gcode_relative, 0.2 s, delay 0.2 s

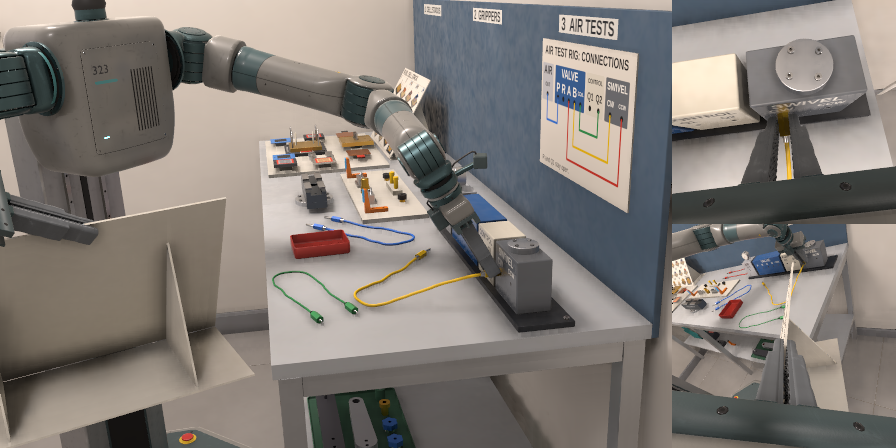R 523 -425 1163, 14 86 -49, 76 -41 -50, 3. L 814 220 931, 36 32 -87, 66 -75 0, 15. Base. Camera 1332 -977 1450, -56 77 -31, 82 57 -6

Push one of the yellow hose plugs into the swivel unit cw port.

T1 G91 G1 X0.0 Y0.0 Z0.0 A0.0 B0.0 C0.0 S0.0
T2 G91 G1 X-0.4 Y-0.6 Z-0.1 A0.0 B0.0 C0.0 S0.0
M100 (base) 0.3 0.2 0.0
